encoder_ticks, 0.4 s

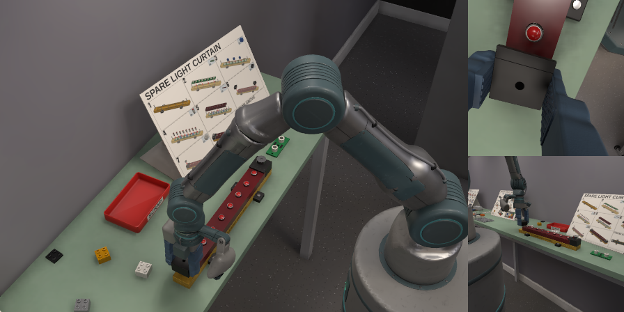R joints -23 38 109 0 33 -62, 509 199 65, 0 -1 -100, -100 8 0, 47. Torso joints 245. Base. Camera 75 899 1276, 30 -64 -71, -91 -42 0
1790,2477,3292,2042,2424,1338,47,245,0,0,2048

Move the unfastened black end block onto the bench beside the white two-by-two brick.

1790,2451,3289,2042,2455,1339,38,245,0,0,2048
